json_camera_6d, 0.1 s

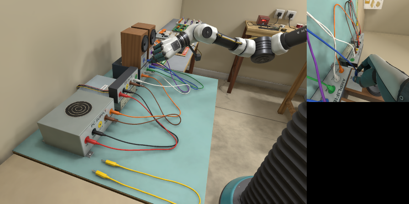R -5 -184 831, -83 28 49, -32 48 -82, 0, tips 13 35 125, 16 57 126, 6 45 64, -10 42 57, -22 42 52. Base. Camera 464, 6 -81 -59
{"arm": {"position": [-0.005, -0.184, 0.831], "rotation": [0.462, 0.831, 0.311, -0.317, 0.482, -0.816], "gripper": 0.000, "thumb": [0.013, 0.035, 0.125], "index": [0.016, 0.057, 0.126], "middle": [0.006, 0.045, 0.064], "ring": [-0.010, 0.042, 0.057], "little": [-0.022, 0.042, 0.052]}, "base": [0.000, 0.000, 0.000]}

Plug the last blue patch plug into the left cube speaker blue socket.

{"arm": {"position": [-0.005, -0.184, 0.831], "rotation": [0.462, 0.831, 0.311, -0.318, 0.482, -0.816], "gripper": 0.000, "thumb": [0.015, 0.045, 0.122], "index": [0.017, 0.047, 0.123], "middle": [0.006, 0.044, 0.064], "ring": [-0.010, 0.043, 0.056], "little": [-0.022, 0.042, 0.052]}, "base": [0.000, 0.000, 0.000]}
